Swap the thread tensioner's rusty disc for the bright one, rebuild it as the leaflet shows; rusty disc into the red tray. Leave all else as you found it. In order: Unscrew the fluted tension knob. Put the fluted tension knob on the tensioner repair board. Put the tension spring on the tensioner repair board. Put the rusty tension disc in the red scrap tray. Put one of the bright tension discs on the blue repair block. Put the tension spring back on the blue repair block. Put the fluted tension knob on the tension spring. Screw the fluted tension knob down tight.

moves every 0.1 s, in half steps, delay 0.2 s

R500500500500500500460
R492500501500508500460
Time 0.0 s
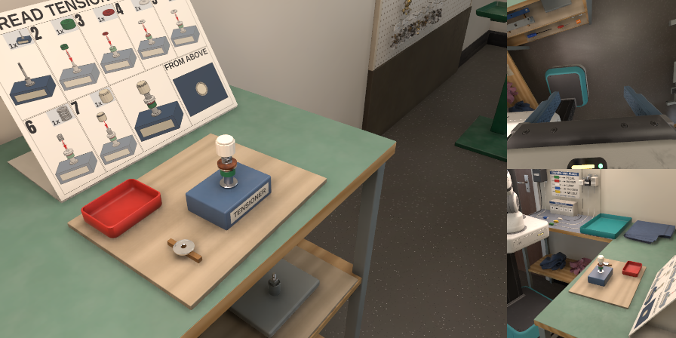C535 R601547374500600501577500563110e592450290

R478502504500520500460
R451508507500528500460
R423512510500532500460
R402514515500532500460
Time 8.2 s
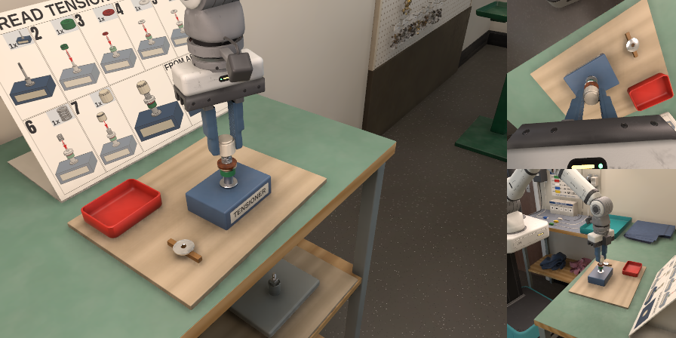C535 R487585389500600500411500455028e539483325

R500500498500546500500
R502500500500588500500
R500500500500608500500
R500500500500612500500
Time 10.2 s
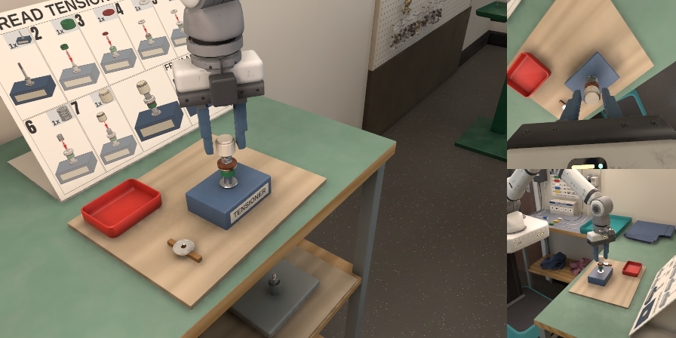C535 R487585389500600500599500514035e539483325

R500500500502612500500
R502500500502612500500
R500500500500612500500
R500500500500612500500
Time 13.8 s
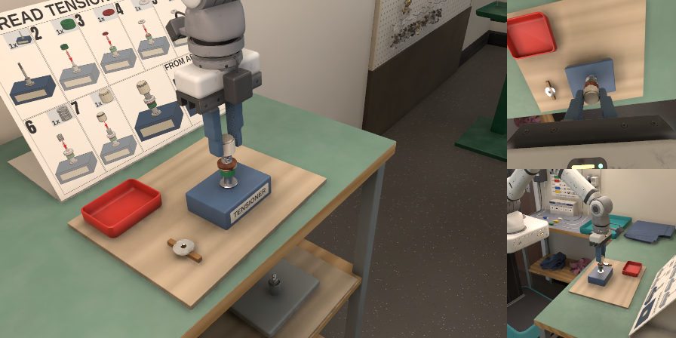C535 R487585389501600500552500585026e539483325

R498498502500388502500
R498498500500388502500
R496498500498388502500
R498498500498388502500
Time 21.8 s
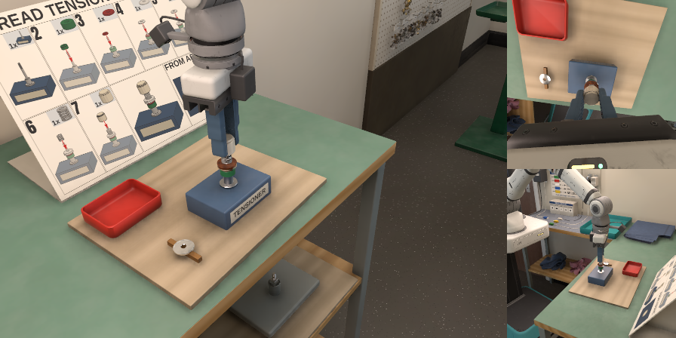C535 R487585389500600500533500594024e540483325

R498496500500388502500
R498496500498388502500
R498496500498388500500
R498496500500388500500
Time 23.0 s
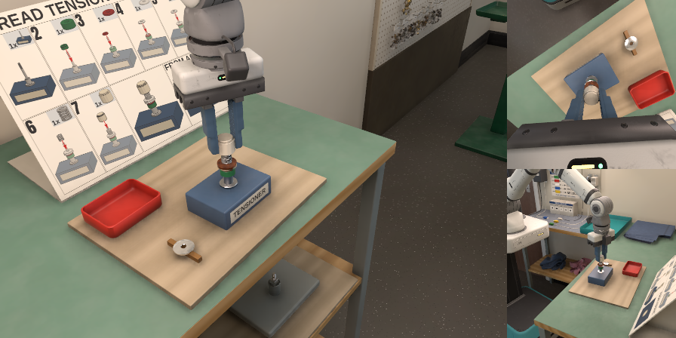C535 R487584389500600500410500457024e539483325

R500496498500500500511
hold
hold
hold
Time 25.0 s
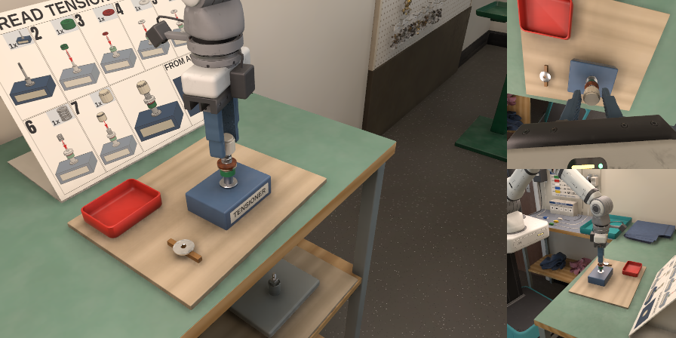C535 R487584389500600500547500588035e540483325

R500500500500610500500
R500500500500610500500
R500500500500612500500
R500500498500612500500
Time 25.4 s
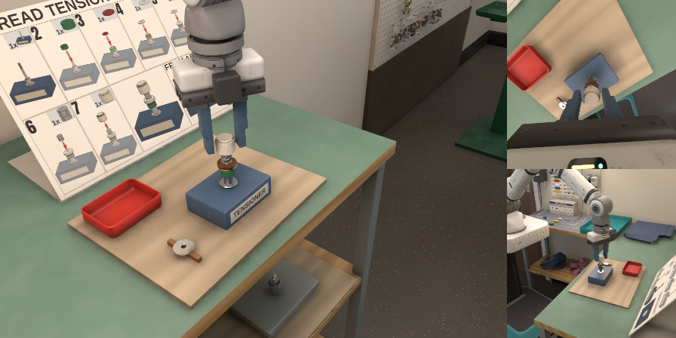C535 R487584389500600500597500525035e540483325

R500500498500612498500
R500498500500612498500
R500500500500612500500
R502500500502612500500
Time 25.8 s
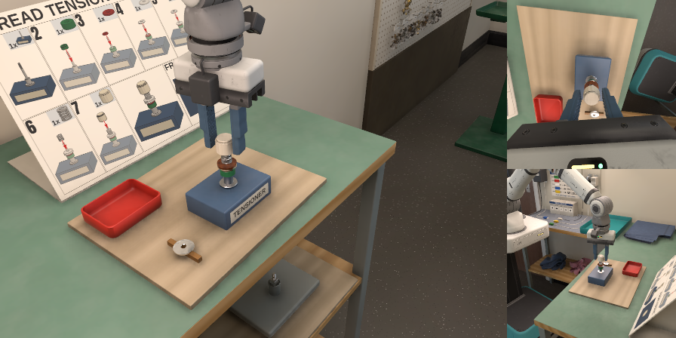C535 R487584389500600500583500445035e539483325

R502500500502612500500
R500500500500612500500
R500500500500612500500
R500498500500612500500
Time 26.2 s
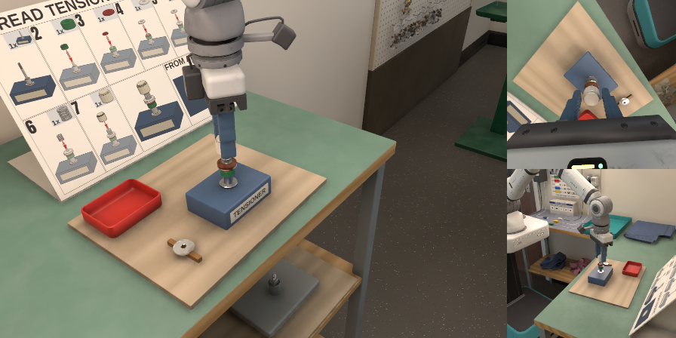C535 R487584389500600500515500401035e540483325

R500498498500604500500
R500500500500566500500
R500500500
hold
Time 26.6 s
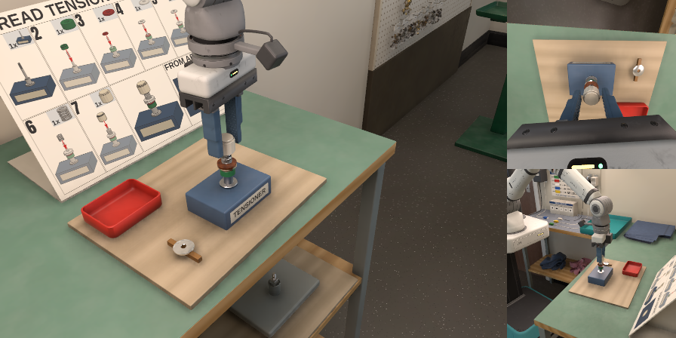C535 R487584389500600500441500419035e540483325

R500498500500500500493
R500500500
hold
R500500498500498500493
R500498498500500500493
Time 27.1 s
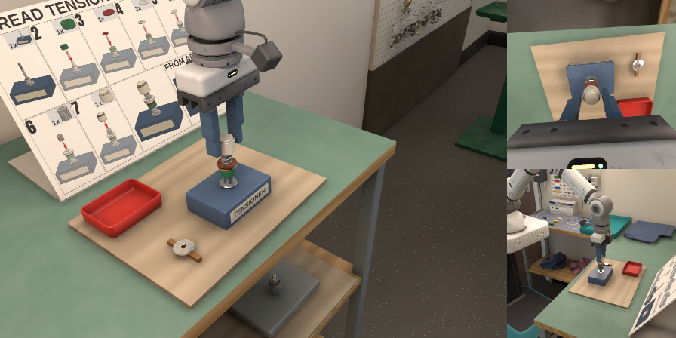C535 R487584389500600500438500422032e540483326

hold
R500498500500492500500
R500498500500452500493
R500498500500412500504
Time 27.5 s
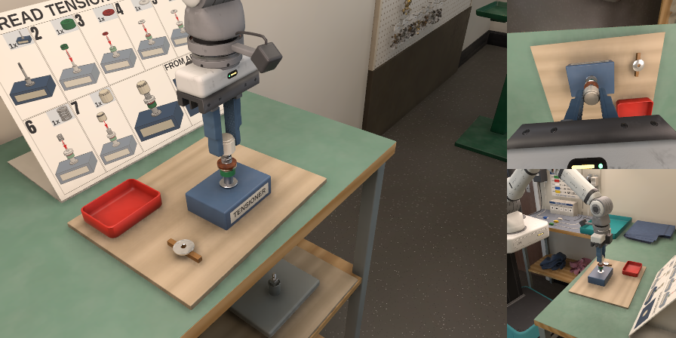C535 R487584389500600500438500421026e540483326

R500498500500392500500
R500498500500388500500
R500498500500388500500
R500498500500388500500
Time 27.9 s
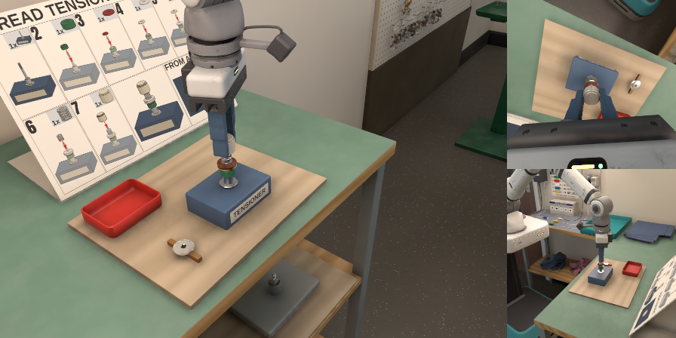C535 R487584389500600500488500401026e539483325

R500498500500388502500
R500498500500388502500
R500498500500388500500
R500498502500388500500
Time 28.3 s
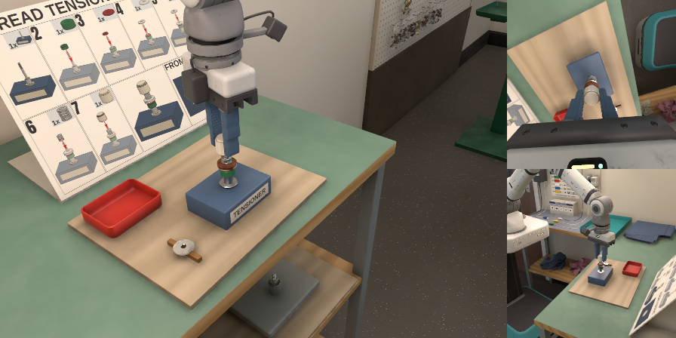C535 R487584389500600500565500424026e540483325

R500498502500388500500
R500498502500390500500
R500498502500388500500
R500498502500388500500
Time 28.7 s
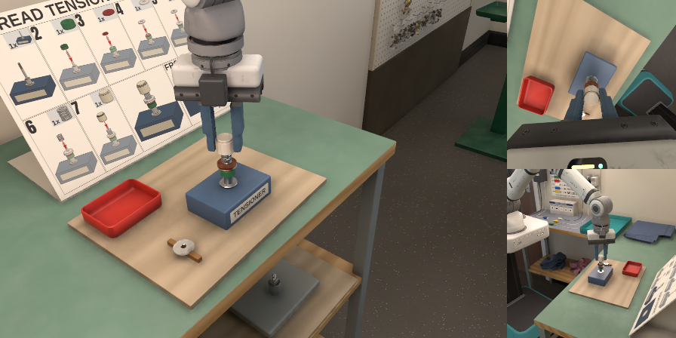C535 R487584389500600500600500498026e540483325

R500498502498388500500
R498498502498388500500
R498496502500388500500
R498496500500388502500
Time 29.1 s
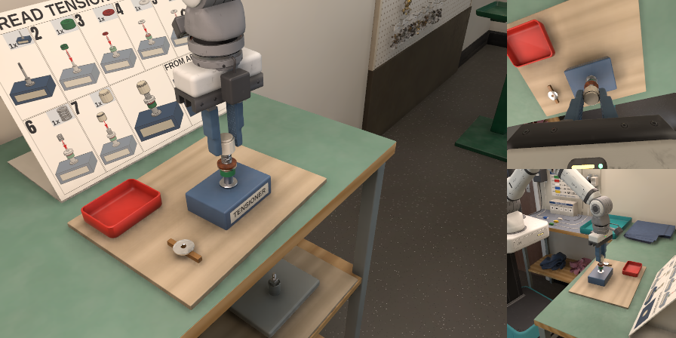C535 R487584389500600500569500572026e540483325

R498496500500388502500
R498496500500388502500
R498496500500388502500
R498496500498388502500
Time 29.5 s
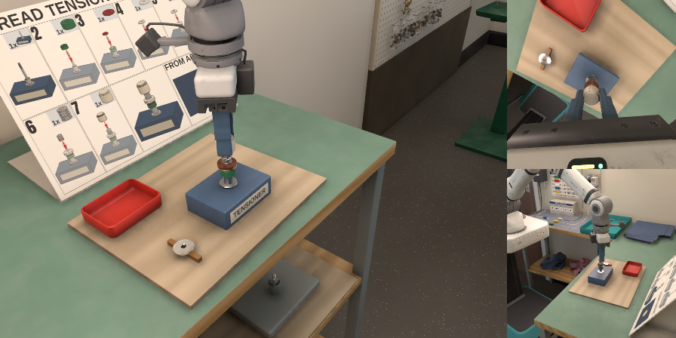C535 R487584389500600500493500600026e540483325

R498496500498388500500
R498496500500388500500
R498496498500388500500
R498496498500388500500
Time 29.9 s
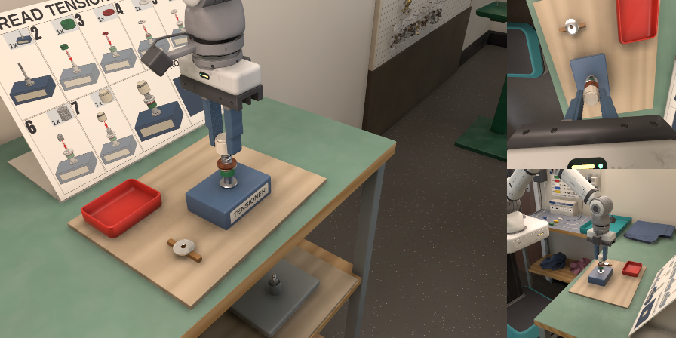C535 R487584389500600500421500561026e540483325

R500496498498388500500
R500496498498396500500
R500496498500434500500
R500496498500476500500
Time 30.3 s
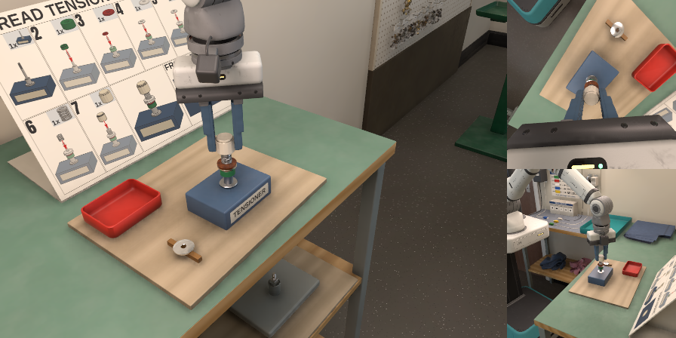C535 R487584389500600500404500473026e540483325

hold
hold
R500496498500500500510
R500496498500500500509
hold
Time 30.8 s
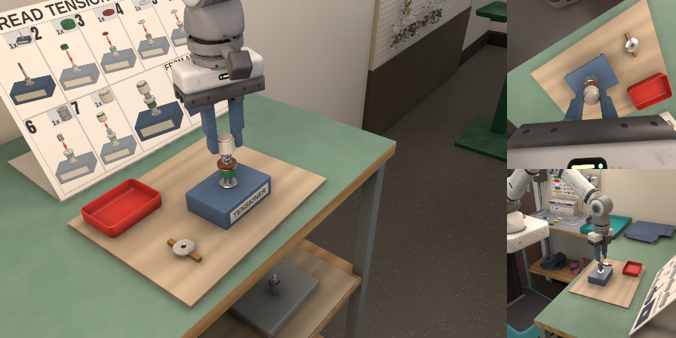C535 R487584389500600500411500455026e540483325

hold
hold
hold
R500500500500526500500
R500500500500570500500
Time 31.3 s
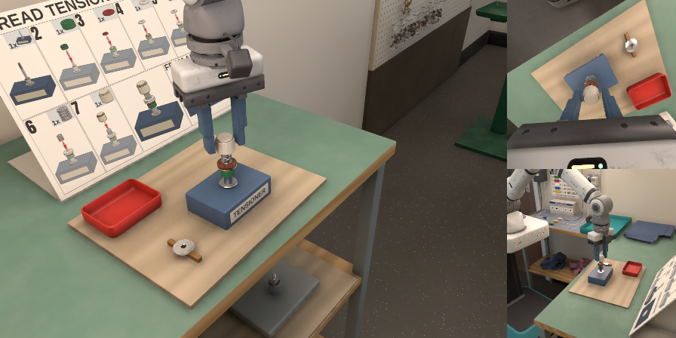C535 R487584389500600500411500455035e540483325

R502500500500600500500
R502500500500610500500
R500500500500612500500
R500500500500612500500
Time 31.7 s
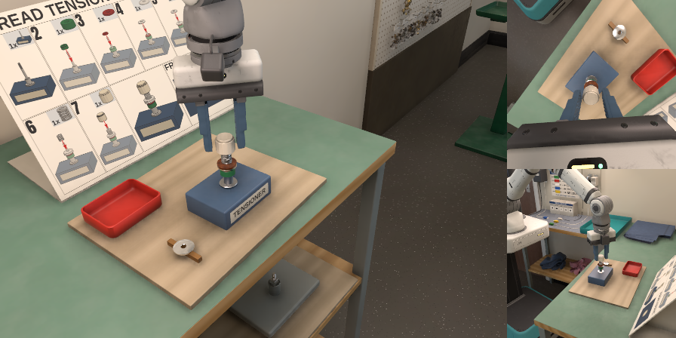C535 R487584389500600500400500507035e540483325

R500500500500612500500
R500498500500612500500
R500500498500612500500
R500500498500612500500
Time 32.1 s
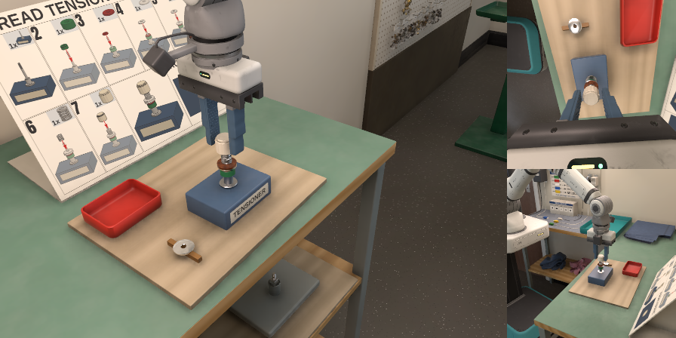C535 R487584389500600500431500572035e540483325

R500500500500612498500
R500498500500612498500
R500500500500612500500
R500500500500612500500
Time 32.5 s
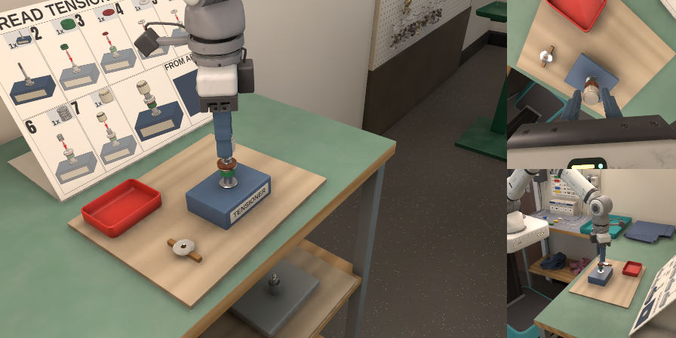C535 R487584389500600500507500600035e540483325

R500500500500612500500
R500500500500612500500
R502500498500610500500
R502500500500610500500
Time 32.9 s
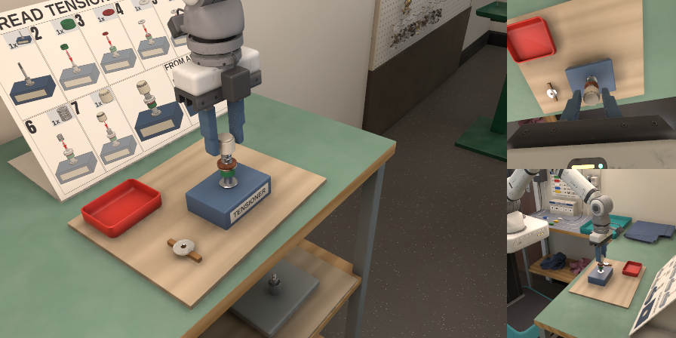C535 R487584389500600500579500561035e540483325

R500500500500612500500
R500498500500612500500
R500498498500612500500
R500500500500612500500
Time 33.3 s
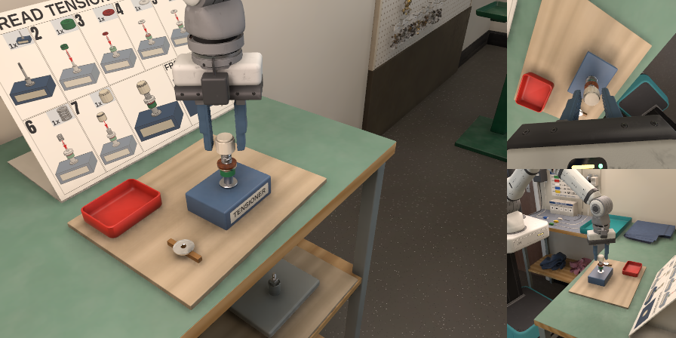C535 R487584389500600500599500483035e540483325

R500500500500612498500
R500500500500612498500
R500500498502612500500
R500500500502612500500
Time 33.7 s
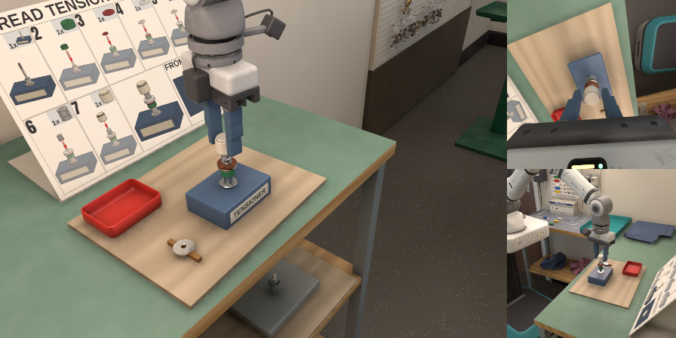C535 R487584389500600500554500416035e540483325

R500498500500612500500
R500500500500612500500
R500500500500586500500
R500500500500542500500
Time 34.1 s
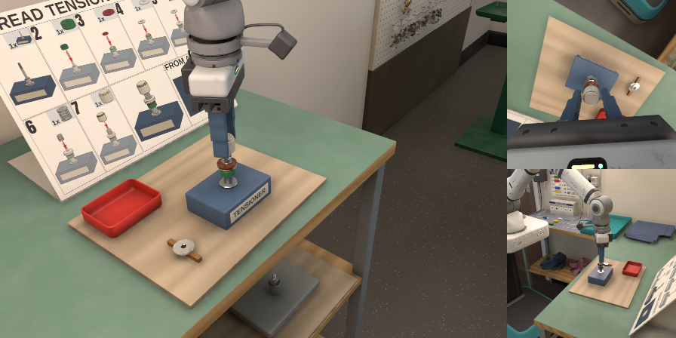C535 R487584389500600500473500404035e540483325

hold
hold
R500498498500500500493
hold
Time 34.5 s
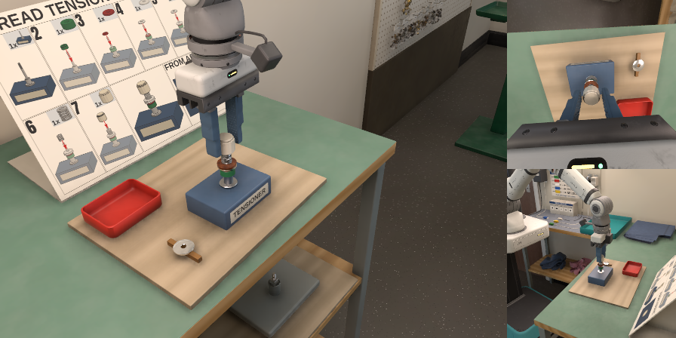C535 R487584389500600500438500422035e540483325

hold
hold
R500500500500500500493
hold
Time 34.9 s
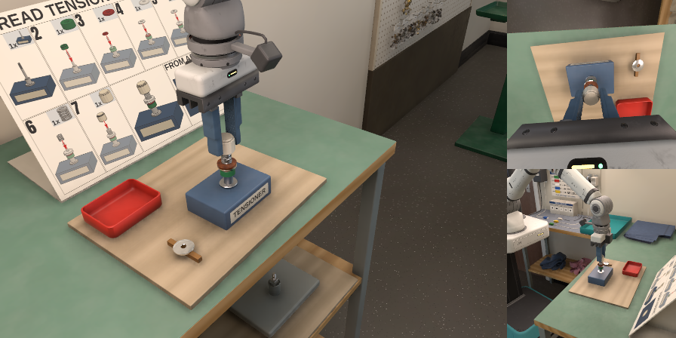C535 R487584389500600500438500422028e540483325

R500500500
hold
R500500500500476500493
R500500500500434500504
R500500500500406500500
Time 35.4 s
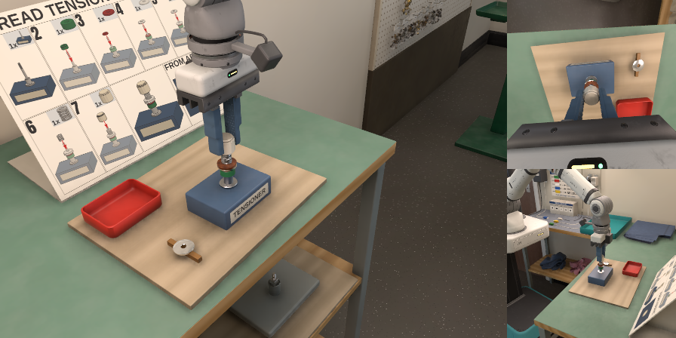C535 R487584389500600500443500418025e540483325

R500500500500396500500
R500498500500394500500
R500498500500394500500
R500498500500394500500
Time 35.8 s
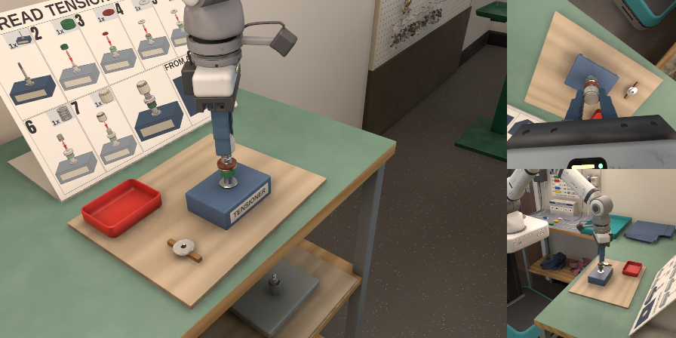C535 R487584389500600500504500400025e540483325

R500498500500394502500
R500498500498396502500
R500498500500396500500
R500498500500394500500
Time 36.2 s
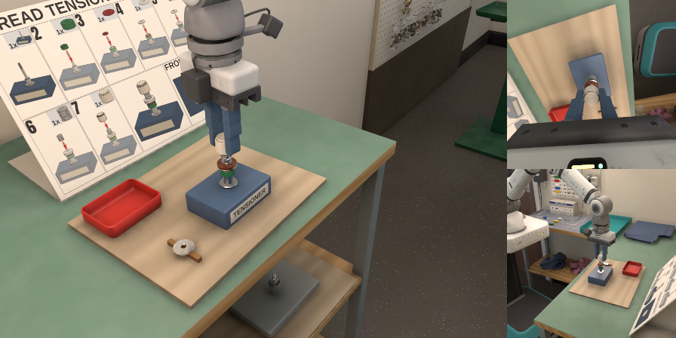C535 R487584389500600500574500432025e540483325

R500498500500394500500
R500498500500394500500
R500498500500394500500
R500498500500396500500
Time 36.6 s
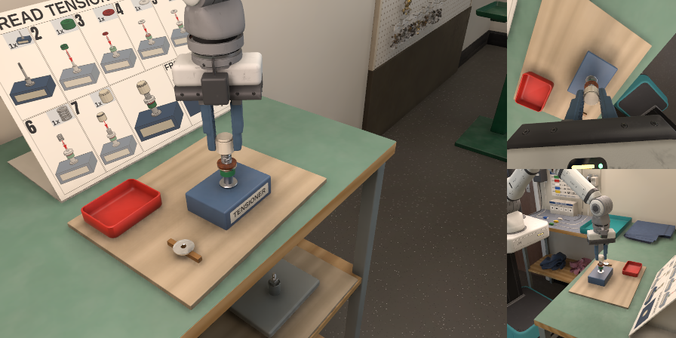C535 R487584389500600500600500504025e540483325

R500496500500396500500
R500496500500418500500
R500496500500460500500
R500500500
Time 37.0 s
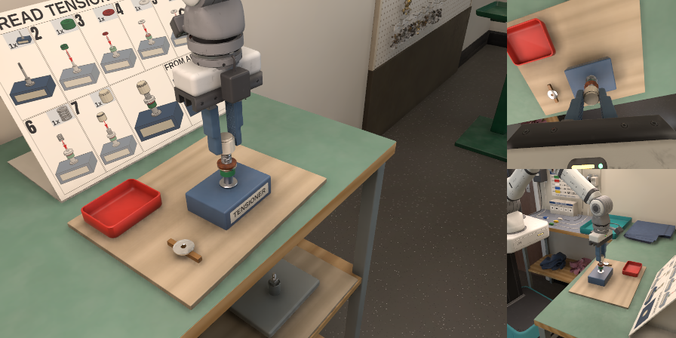C535 R487584389500600500565500576025e540483325

hold
R500500500500500500500
R500494500
R500486500
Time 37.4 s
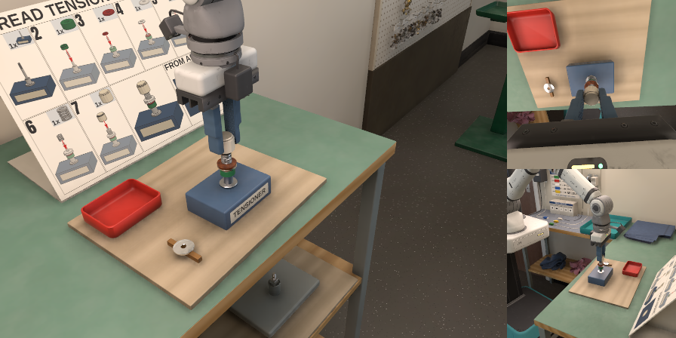C535 R487584389500600500562500579025e540483325

R504478504
R509474515
R517478536
R528486561
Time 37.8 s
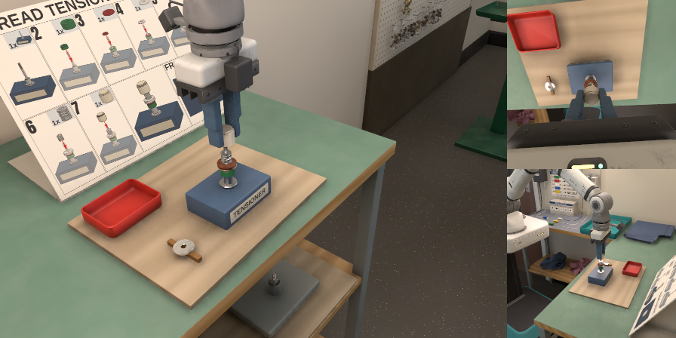C535 R487580390500600500562500579025e540482325

R537504578
R540520582
R533544570500500500500
R523568551
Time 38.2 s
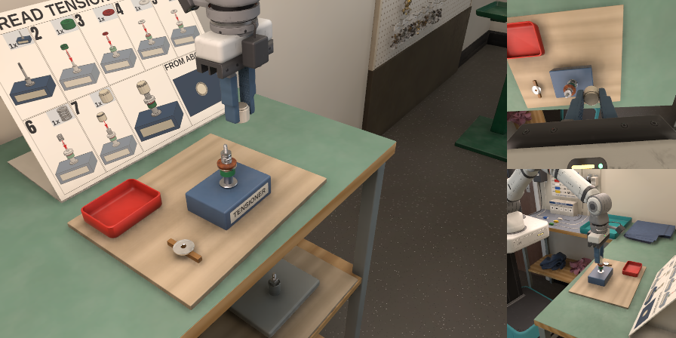C535 R493579403500600500562500579025e543486331

R513584529
R505586511
R502578502
R500564498
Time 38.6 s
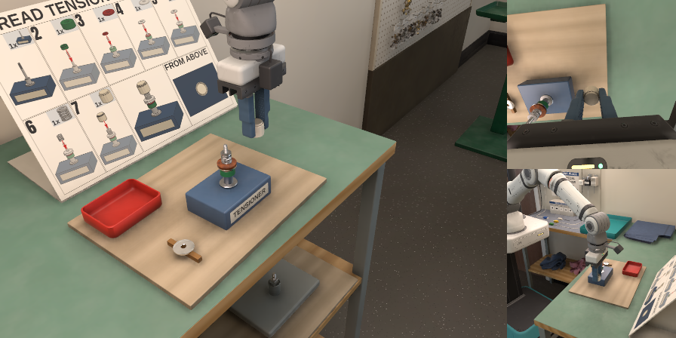C535 R498594413500600500562500579025e543498340

R500546498
R500528498
R500514500
R500508500
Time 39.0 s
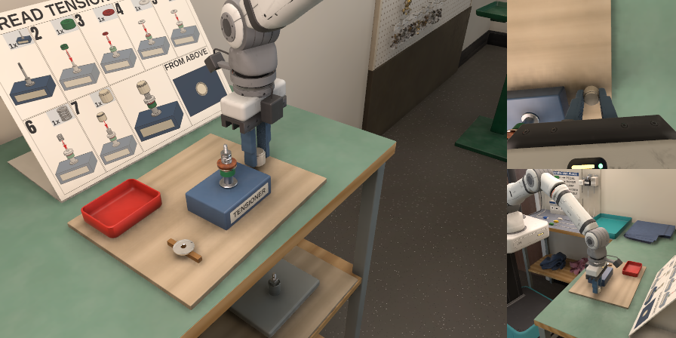C535 R498607413500600500562500579025e541505343

R500502500500500500514
hold
hold
hold
